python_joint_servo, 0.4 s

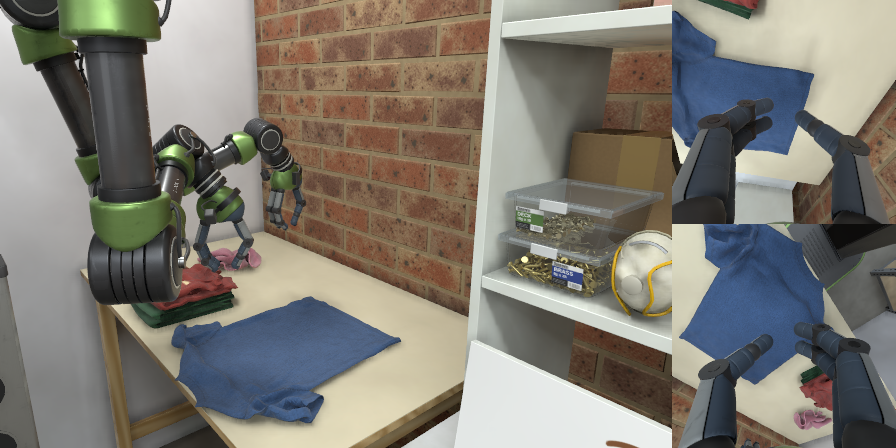R joints -58 -8 122 -44 -110 -104, 309 3 246, 1 0 -100, -82 58 -1, 23, tips 0 -21 145, 12 19 146, -12 19 146. L joints -8 9 103 -11 -74 -164, 574 175 246, 0 0 -100, 99 16 0, 24, tips 0 21 145, 12 -20 147, -12 -20 147. Torso joints 798. Base. Camera -110 -867 587, 61 75 -27, 78 -63 0
right.servo_j([-1.010, -0.141, 2.134, -0.765, -1.917, -1.811])
right.gripper.move(0.023)
right.move_thumb(0.000, -0.021, 0.145)
right.move_index(0.012, 0.019, 0.146)
right.move_middle(-0.012, 0.019, 0.146)
left.servo_j([-0.134, 0.156, 1.805, -0.195, -1.291, -2.859])
left.gripper.move(0.024)
left.move_thumb(0.000, 0.021, 0.145)
left.move_index(0.012, -0.020, 0.147)
left.move_middle(-0.012, -0.020, 0.147)
torso.move(0.798)
base.move(0.000, 0.000, 0.000)

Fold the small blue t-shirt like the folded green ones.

right.servo_j([-1.022, -0.128, 2.128, -0.762, -1.939, -1.801])
right.move_thumb(0.000, -0.021, 0.146)
right.move_index(0.012, 0.020, 0.146)
right.move_middle(-0.012, 0.020, 0.146)
left.servo_j([-0.130, 0.167, 1.794, -0.190, -1.287, -2.865])
